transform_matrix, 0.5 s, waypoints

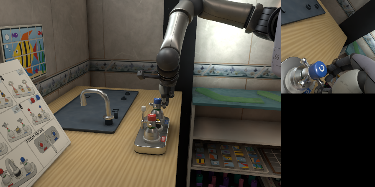R 433 -159 90, 0 0 -100, -29 -96 0, 18, tips 13 25 104, 20 55 105, 5 55 105, -8 34 56. Base. Camera 626 705 396, -12 -95 -29, -99 12 1
matrix: 0.958 -0.285 -0.002 0.433 -0.285 -0.958 0.003 -0.159 -0.003 -0.002 -1.000 0.090; gripper: 0.018; thumb: 0.013 0.025 0.104; index: 0.020 0.055 0.105; middle: 0.005 0.055 0.105; ring: -0.008 0.034 0.056
base: 0.000 0.000 0.000

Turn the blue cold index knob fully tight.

matrix: 0.947 -0.322 -0.004 0.435 -0.322 -0.947 0.000 -0.159 -0.004 0.001 -1.000 0.103; gripper: 0.033; thumb: 0.013 0.016 0.104; index: 0.020 0.063 0.105; middle: 0.005 0.062 0.105; ring: -0.008 0.034 0.055
